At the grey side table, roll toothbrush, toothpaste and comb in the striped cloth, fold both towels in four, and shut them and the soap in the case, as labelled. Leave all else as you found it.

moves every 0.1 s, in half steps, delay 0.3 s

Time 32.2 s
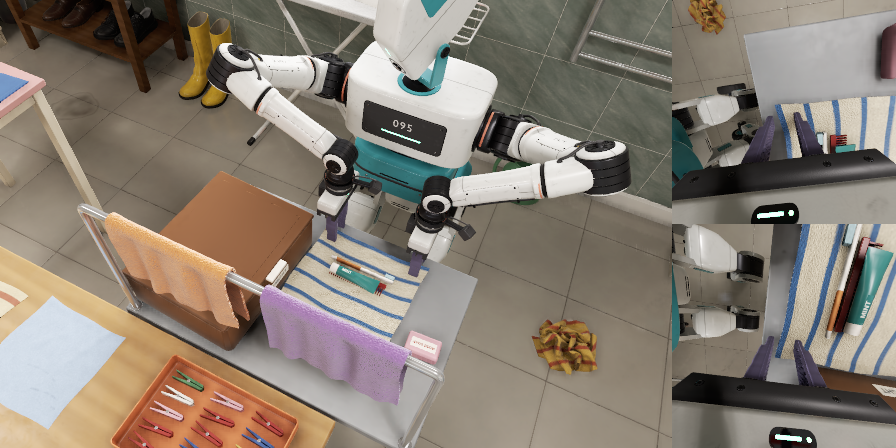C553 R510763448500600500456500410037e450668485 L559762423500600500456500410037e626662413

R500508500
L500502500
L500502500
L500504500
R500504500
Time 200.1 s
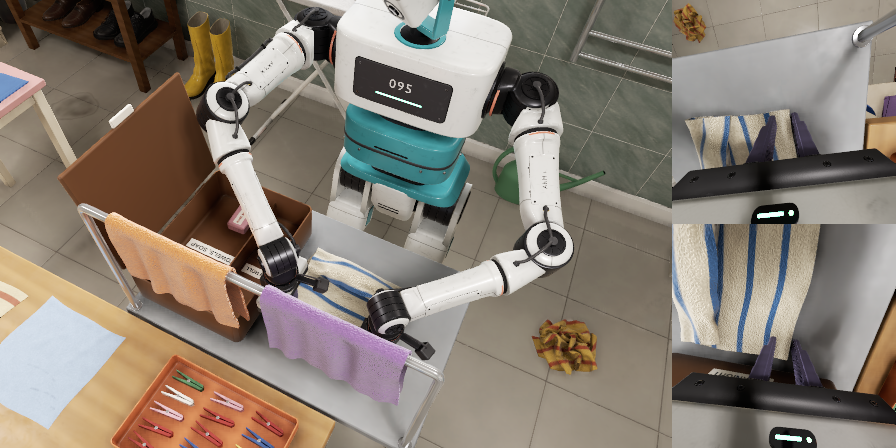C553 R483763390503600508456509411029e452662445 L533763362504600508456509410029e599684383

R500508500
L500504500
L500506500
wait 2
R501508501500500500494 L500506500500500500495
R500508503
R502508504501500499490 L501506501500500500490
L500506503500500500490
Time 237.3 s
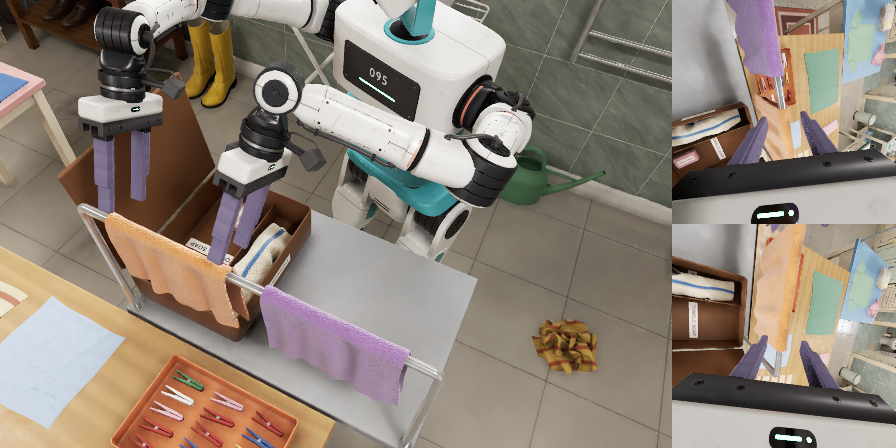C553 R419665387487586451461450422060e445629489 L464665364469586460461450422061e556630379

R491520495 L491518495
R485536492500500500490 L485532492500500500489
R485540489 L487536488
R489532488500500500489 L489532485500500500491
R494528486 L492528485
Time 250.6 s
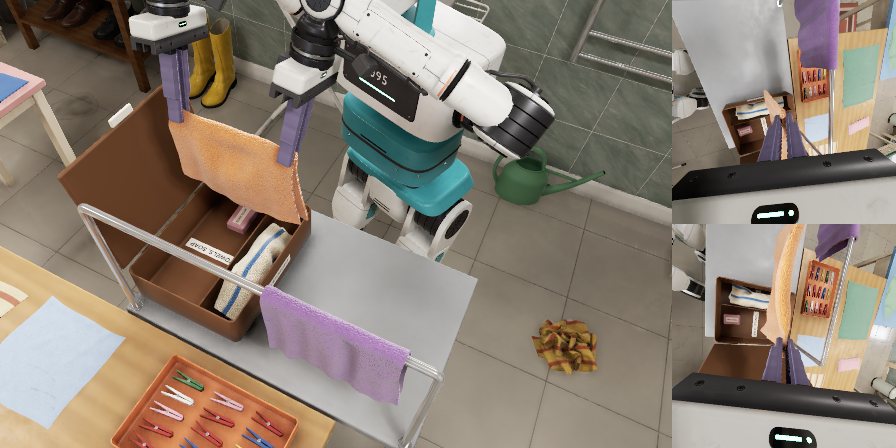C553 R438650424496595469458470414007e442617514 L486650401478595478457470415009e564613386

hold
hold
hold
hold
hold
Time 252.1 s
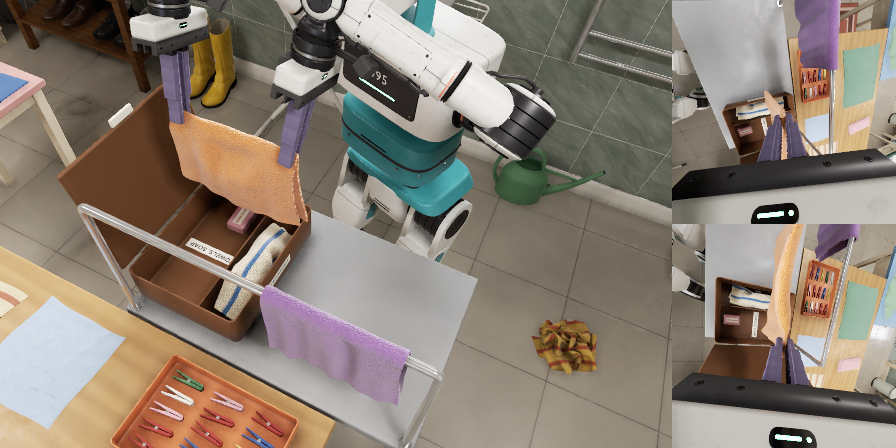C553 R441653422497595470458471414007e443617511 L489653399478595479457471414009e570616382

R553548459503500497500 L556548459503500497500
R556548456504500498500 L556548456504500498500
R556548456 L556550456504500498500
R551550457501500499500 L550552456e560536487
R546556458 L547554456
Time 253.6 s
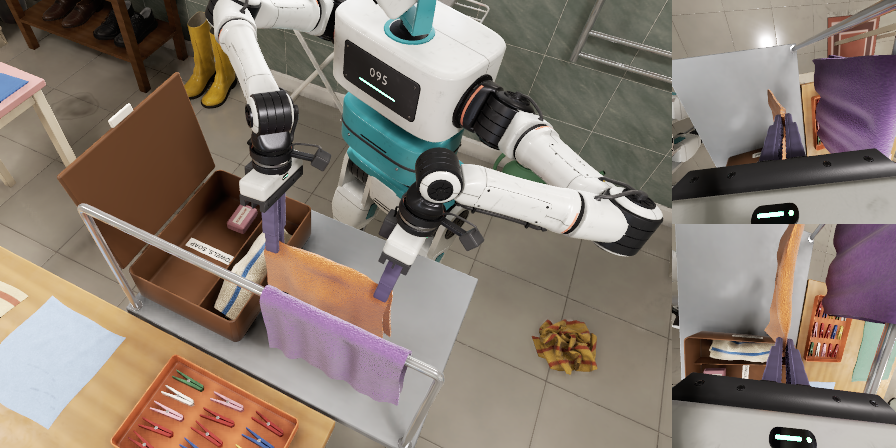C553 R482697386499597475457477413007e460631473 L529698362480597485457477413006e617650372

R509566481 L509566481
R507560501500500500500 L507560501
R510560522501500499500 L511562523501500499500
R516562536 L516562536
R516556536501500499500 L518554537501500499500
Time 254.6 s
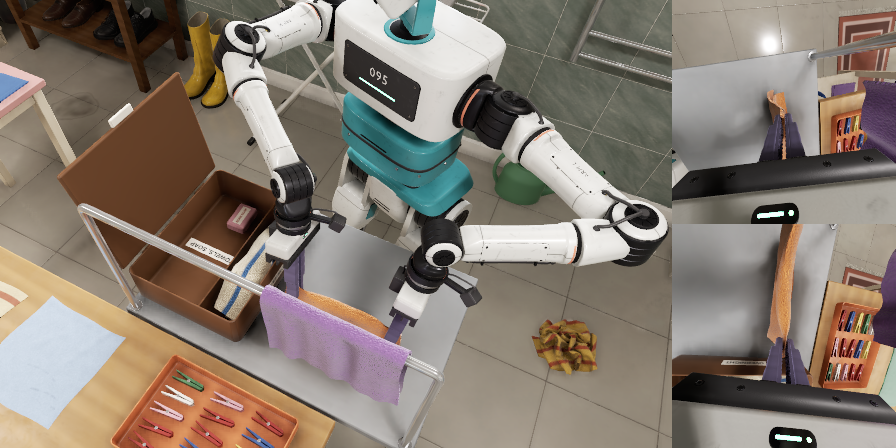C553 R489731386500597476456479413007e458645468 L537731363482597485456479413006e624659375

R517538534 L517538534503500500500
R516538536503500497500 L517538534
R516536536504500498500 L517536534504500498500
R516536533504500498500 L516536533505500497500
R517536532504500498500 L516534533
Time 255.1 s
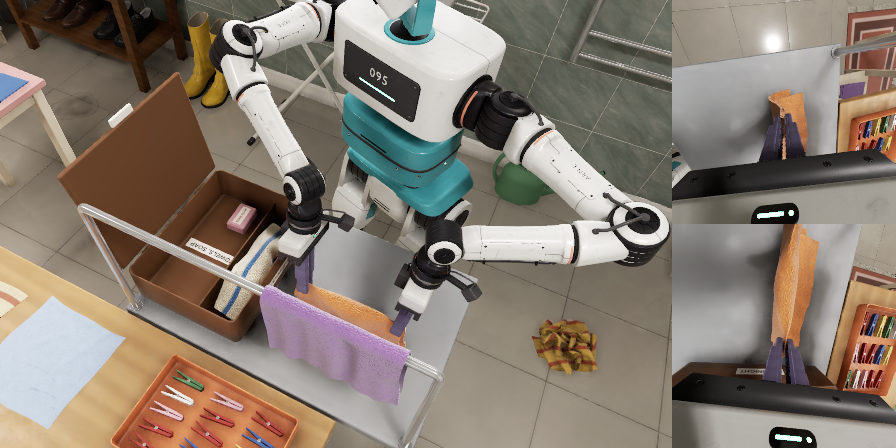C553 R493742395500597477456480412007e457646469 L541742372482597487456480412006e627662376

R517536534505500497500 L516534536504500498500
R521540546507498495500 L521540543505500497500
R524544551507500495500 L525546550508500497500
R524538548507500498500 L524540551508500497500
R522528541506500500500 L519528541505500497500e496500496
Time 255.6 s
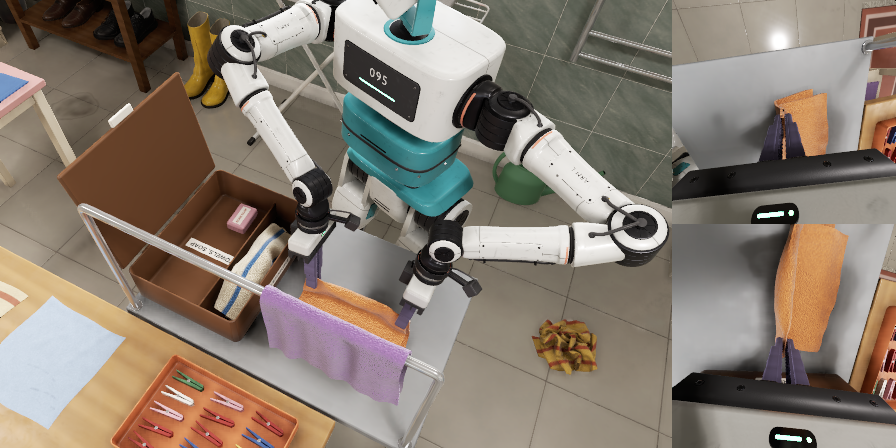C553 R498752405503598482456485411007e456649469 L546752381484598491456484411006e628664377

R513514525 L513514525
R503506508501500499500
hold
L500500500
R500498500500500500505 L500500500500500500505
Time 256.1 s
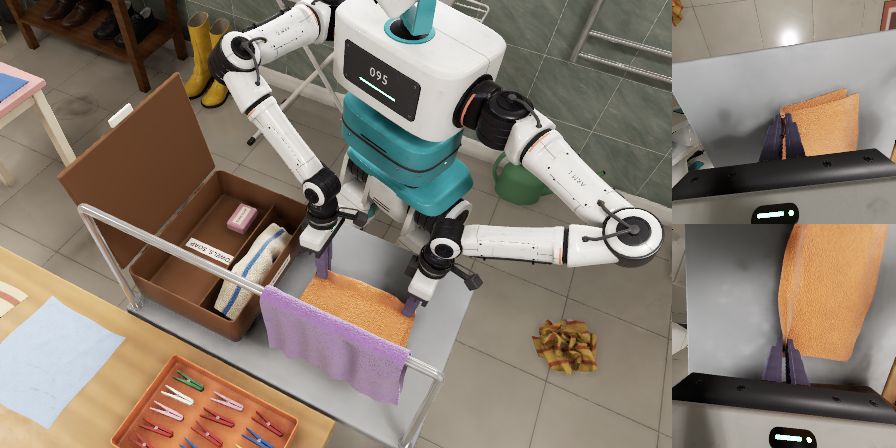C553 R503760415504599486456489411007e456651469 L551759391486599495456489411006e628665377

hold
R500500500501500499516 L501500501501500499517
hold
R500500503501500499512 L500500500503500500511
hold
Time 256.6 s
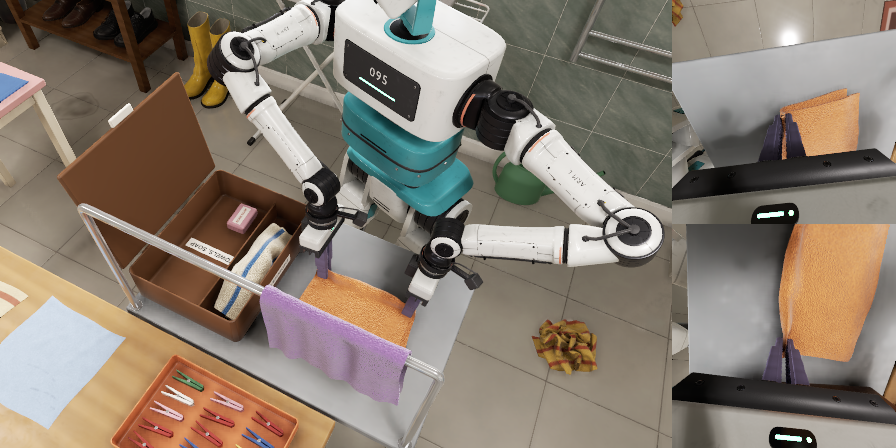C553 R503759415505599486456489411011e456651469 L551759391486599495456489411021e628665377

R500500503503500500500 L500500503
R505500507504500498500 L503498508503500497500
R508498512504500498504 L506498514505500497504
R508496518505500497500 L507496517505500497500
R507492517505500497500 L508494515505500497503
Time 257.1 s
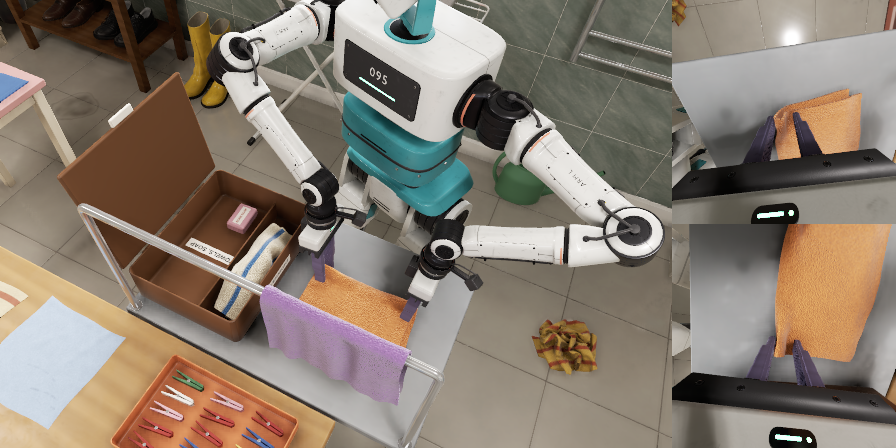C553 R503759416506599488456492411034e455652469 L551759392487599497456491411034e627665377

R505478512505500497500 L505478507505500497500
R500460508505500497500 L501462499505500497503
R499450507504500498500 L500454494504500498500
R497452506504500498503 L498456493504500498500
R499470504 L498474496
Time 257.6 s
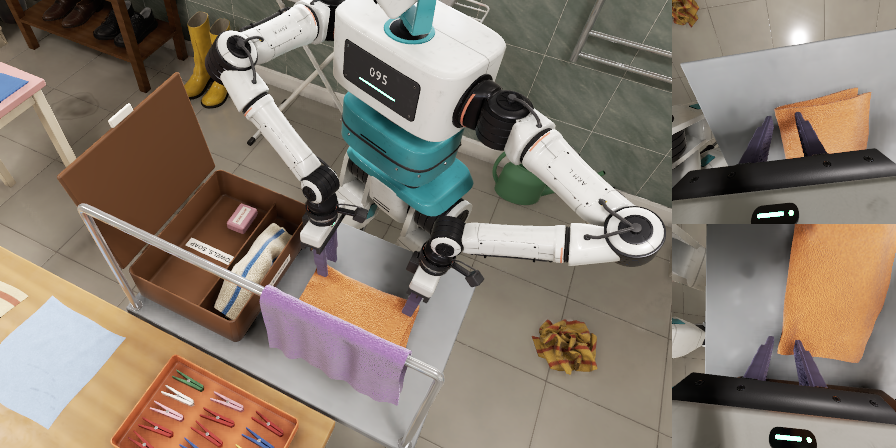C553 R505756419508599493456497410038e454650471 L553756395490599502456497410044e629664377

L500492497
L500500500
hold
hold
hold
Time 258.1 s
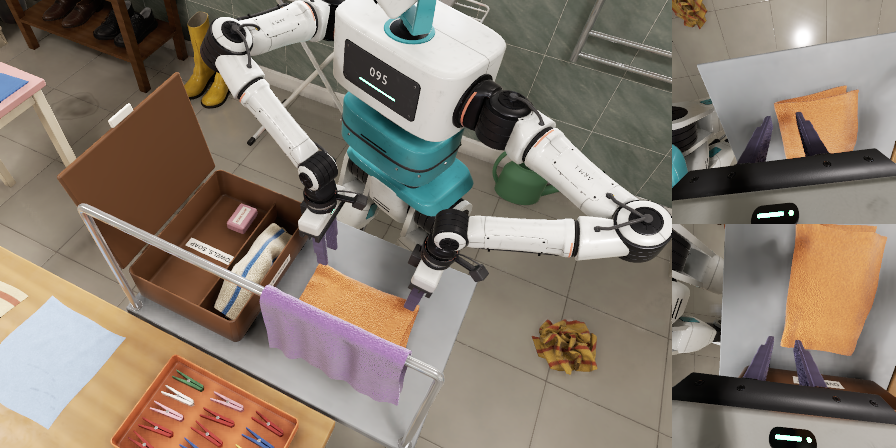C553 R505748421509599495456500410038e452646473 L552748394491599504455500410044e630663378

hold
hold
R496482510501502501500 L498498493499514501500
R492462517502506504500 L495496488497530503500
R490452520502506504500e498456517 L495494485497534503500
R490454523503506505500 L495494485497534503500
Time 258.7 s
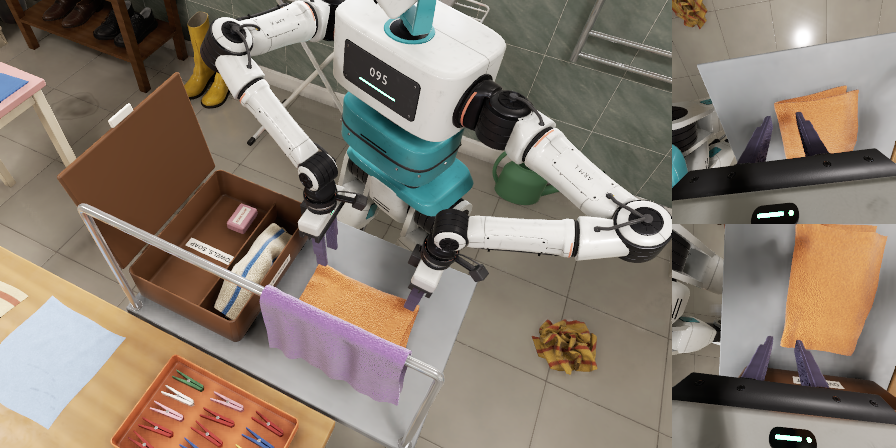C553 R504747421509599495456500410041e452645473 L552749394491599504454500411044e631663378

R490454523504506504500 L495496485497534503500
R491456522503506503500 L495496488497534503500
R491456522503506503500 L494494486496534504500
R490454520503506505500 L495494485496534504500
R491454522503506505500 L496496486497534503500
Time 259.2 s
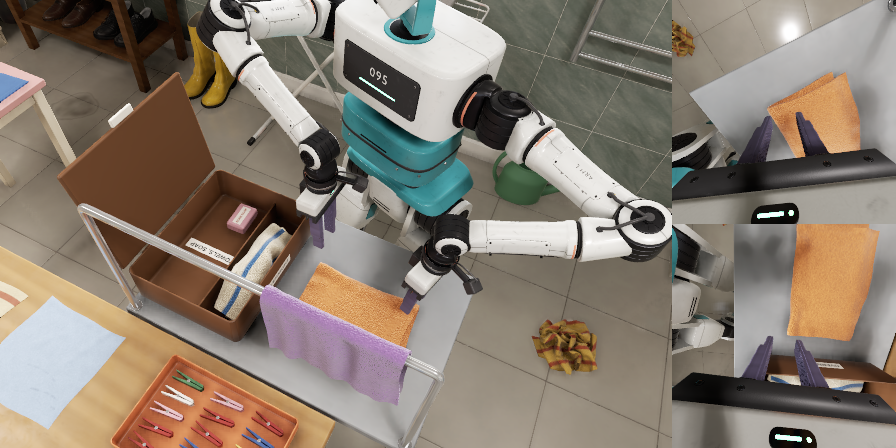C553 R502735427505600497450500413041e451635479 L551747390489599505429496430044e631663379

R491456522503506503500 L496496486497534503503
R491456522503506503500 L494494486496534502500
R488456522502506504500 L494496486496534502500
R483466531503506503500 L494502486496534504500
R479476538503508500500 L495508488496534504500
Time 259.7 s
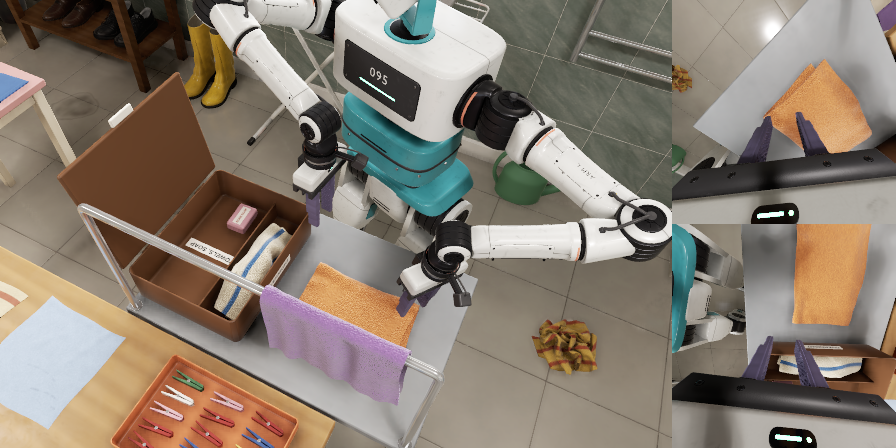C553 R499722433502600499446500416041e450627485 L550746386488599506410491457044e631663379

R477480541501508501500 L495510488496534502500
R475482542500508500500e483482546 L494510486496534502500
R475482542500508500500e483484549 L492510488495534503500
R477482541500508500500e483488549 L494510489495532503500
R477482541501506501500e484492548 L495510488496532502500
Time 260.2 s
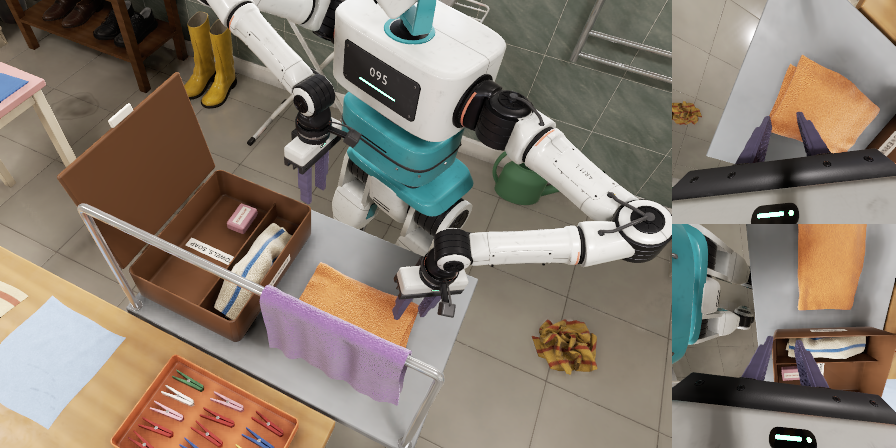C553 R494714442500600500440499420041e446621496 L548747382487599506401488488047e630663378

R474482541503506500500e484492550 L495510488497534503500e491494495
R474480541501508499500 L495510488496534504500
R475480542500508500500 L492510488495534503500
R477482541501508501500 L495512488496534502500
R479484538501508501500 L492510488496532502500
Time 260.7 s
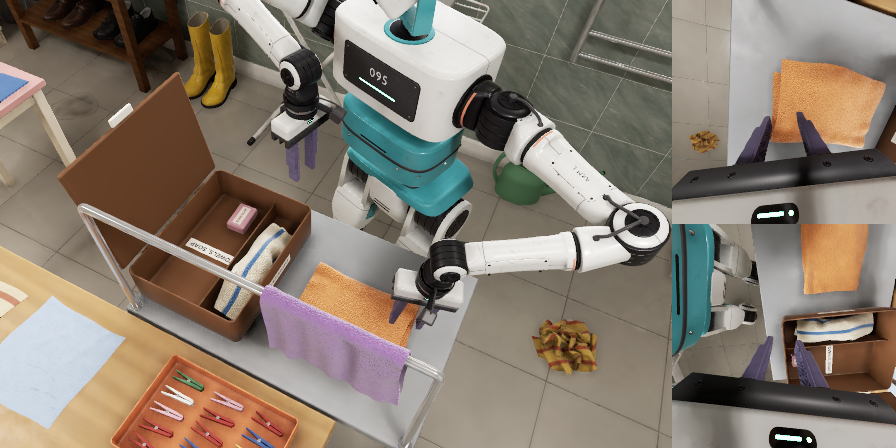C553 R488709453500600500434500424041e441619510 L546750379486599507403485520047e628662377

R487490523 L497506492497520503500
R495496509 L500500497499506501500
hold
L500500500
hold
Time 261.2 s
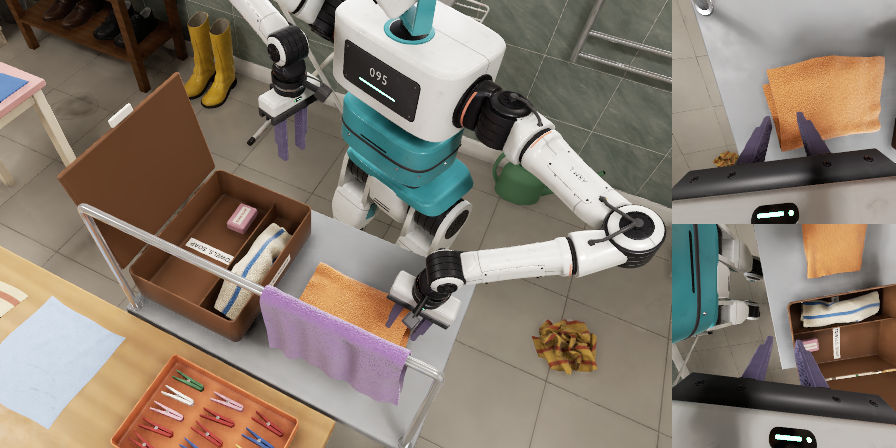C553 R483705462500600499430499429041e439619520 L545752376486599507412484544047e626663376

hold
L503528500
L504552498
L504544498
L501524499
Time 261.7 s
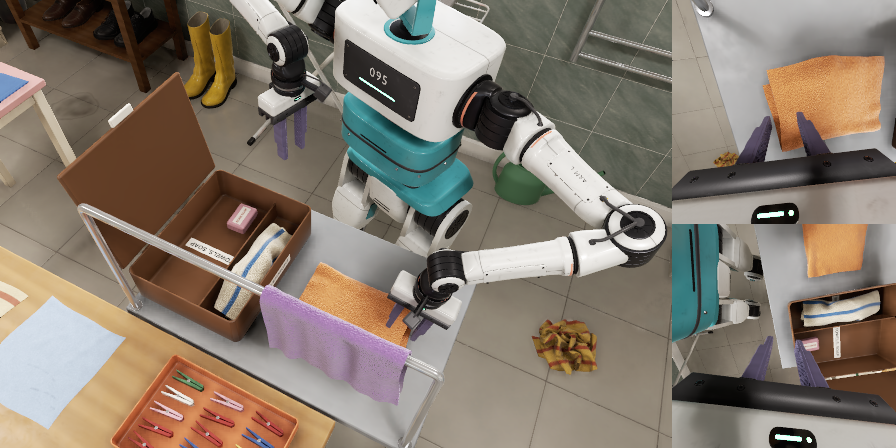C553 R483705462499600500430499428041e439619520 L545754376486599507412484544047e626663375

L500516500
L500514500
L500508500
hold
hold
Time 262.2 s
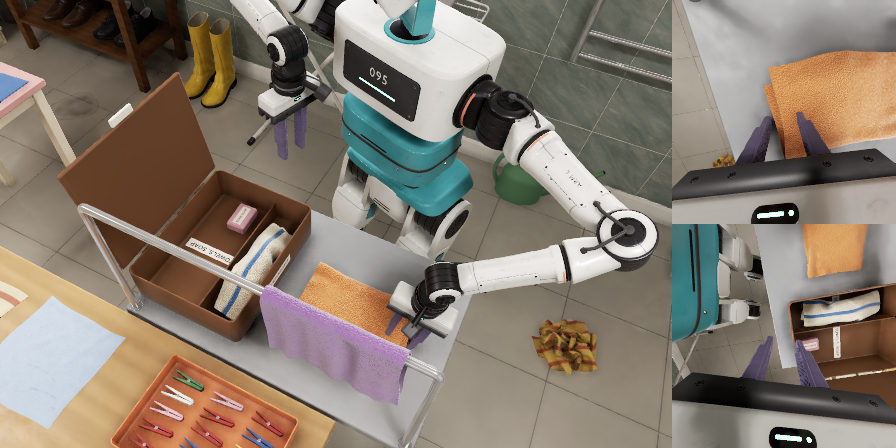C553 R483705462499600500430499428041e439619520 L546762376486599507412484544047e624665374

hold
L500502500
hold
L500502500
L499502499
L499504499
hold
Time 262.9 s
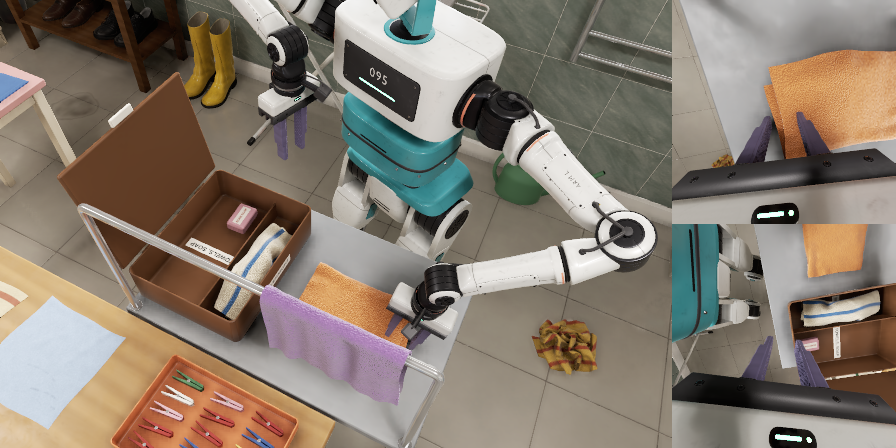C553 R483705462499600500430499428041e439619520 L546763376486599507411484544047e624665374

hold
L497504500500500500493
hold
L496504502500500503487
L495504503
L497502503500500500492
L495504503
L496504502500500500495
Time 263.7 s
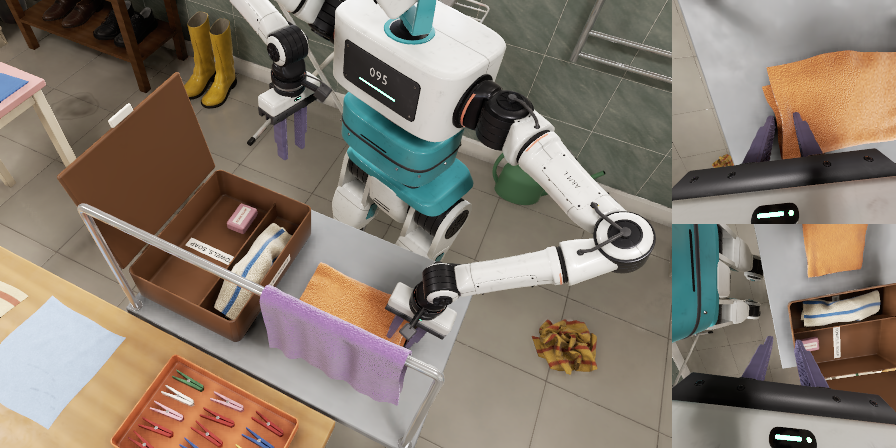C553 R483705462499600500430499428041e439619520 L545763376486599507411484544035e623665374

hold
L499506501500500500494
L497506503
L499504501501500499494
L497504503
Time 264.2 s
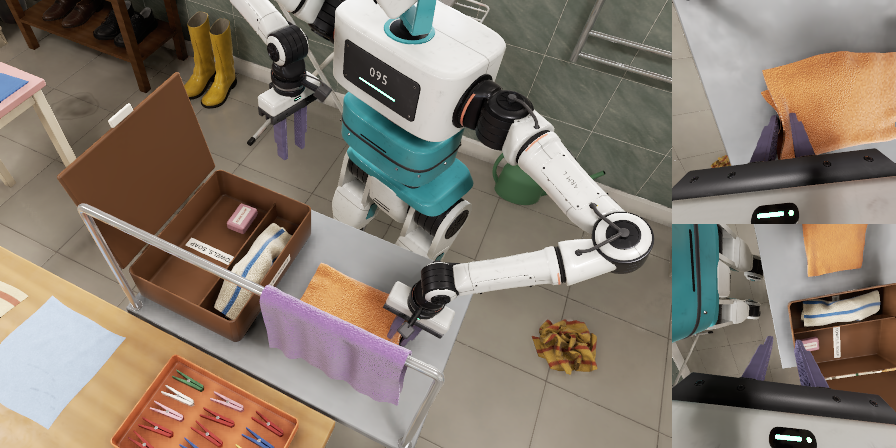C553 R483705462499600500430499428041e439619520 L544763377485599507412484544017e622665373

L499506501499500499494
L497506503500500500494
hold
L497506503
hold
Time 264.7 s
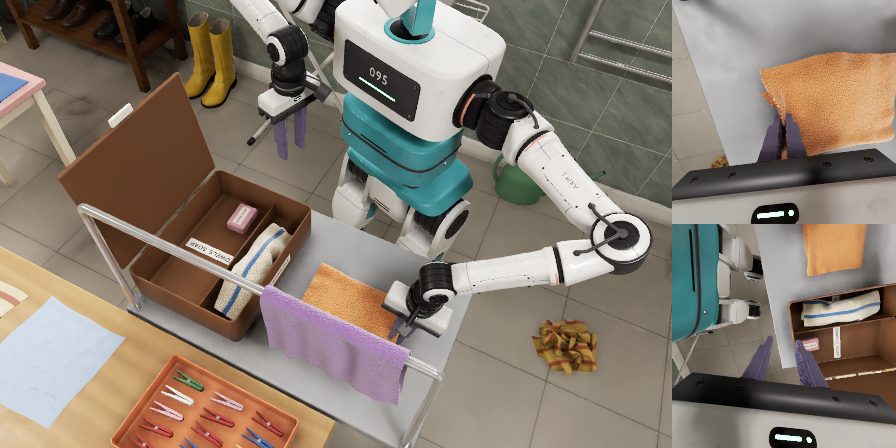C553 R483705462499600500430499428041e439619520 L543763377485599506412484544009e621665373

hold
hold
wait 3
L497488503
L495474506500500497500
L489466506
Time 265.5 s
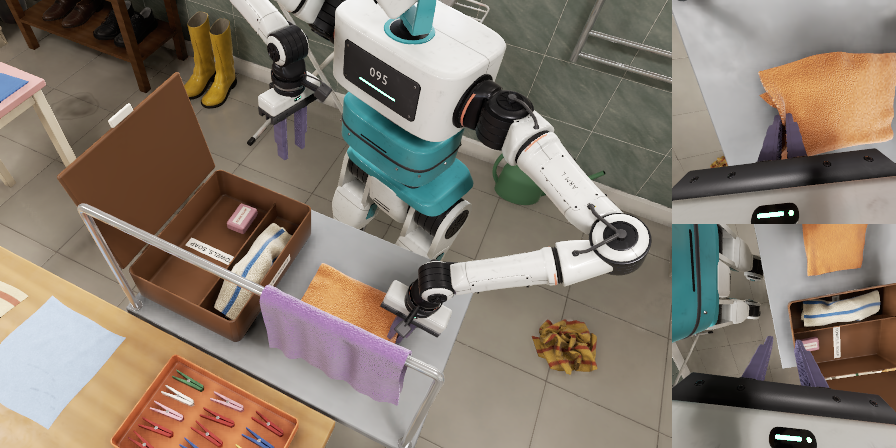C553 R483705462499600500430499428041e439619520 L543763377485599507412484544009e621665373

L486464506
L486464506499500499500
L485466508
L479468511498500496500
L475468513498500496500
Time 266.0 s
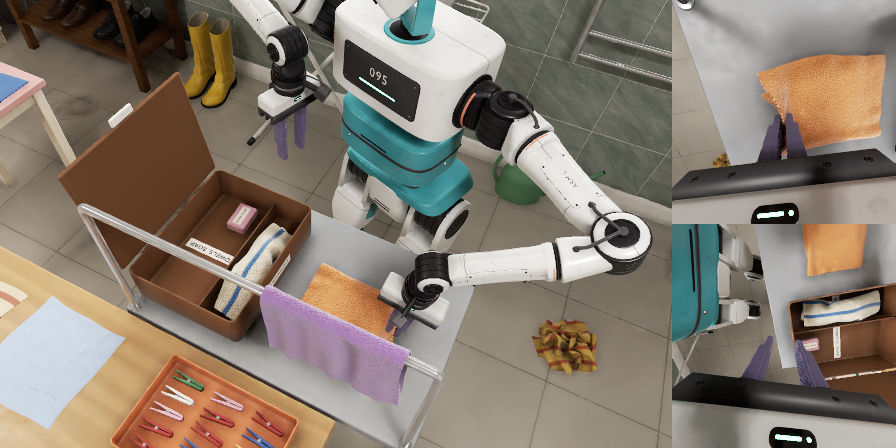C553 R483705462499600500430500428041e439619520 L540755379487599507412485544009e620663372

L472468513498498496500
L475470513500498494500
L483480507500500497500
hold
hold
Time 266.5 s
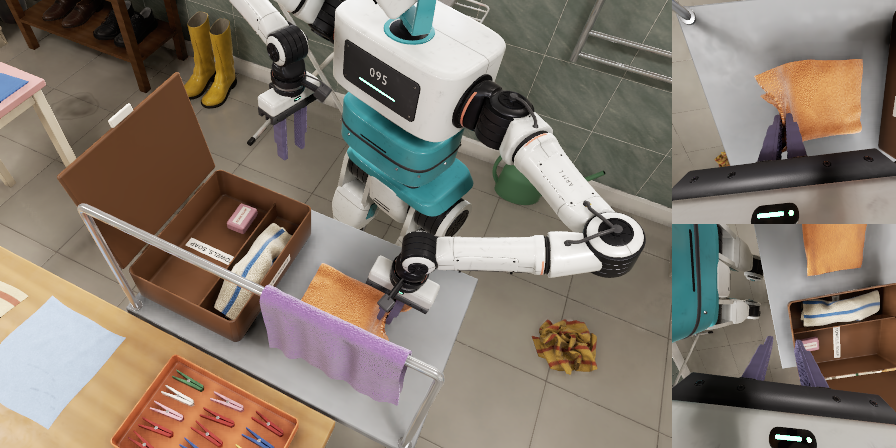C553 R483705462499600500430499428041e439619520 L534746382490599505411489544009e612661369

hold
hold
hold
hold
hold
hold
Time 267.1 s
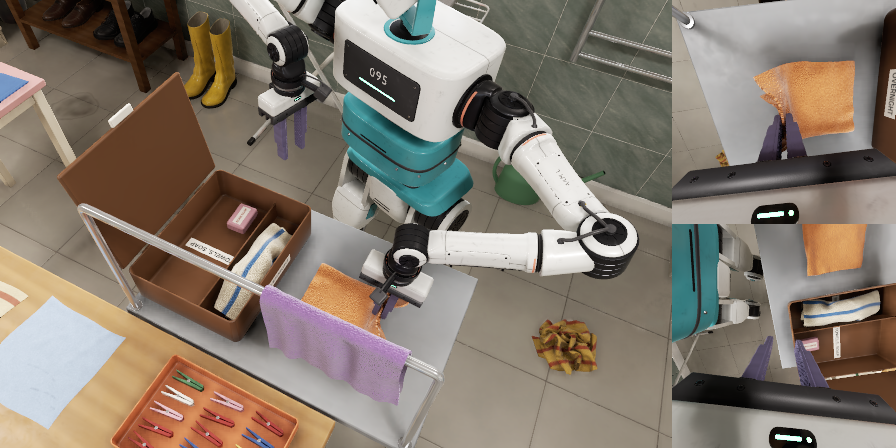C553 R483705462499600500430499428041e439619520 L533745382491599505411490544009e612661369

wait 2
L485490508495500493500
L470478516494500486500
L460472518492500485500e414474482
L460474518494500486500
L460482521492500485500
L457490521493500483500
L454494521493500483500
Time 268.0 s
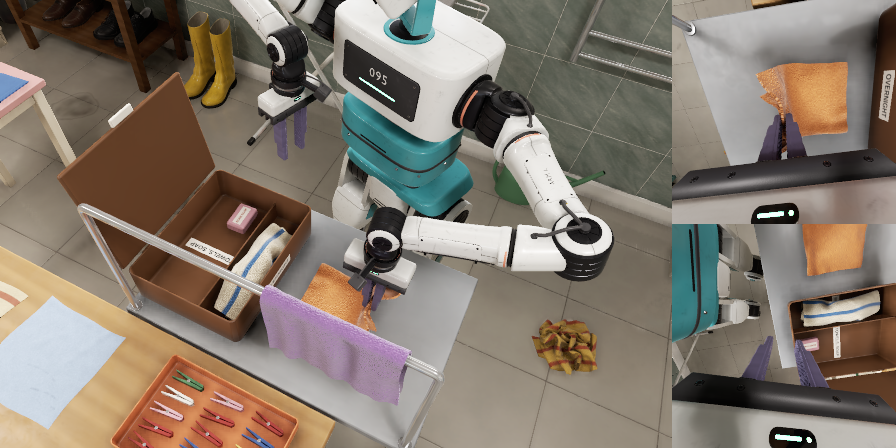C553 R483705462499600500430499428041e439619520 L525739386501600500410501544009e595656366

L453496522492500485500
L456506522491500484500
L459514522491500484500
L460520521492500485500
L460520518492500485500
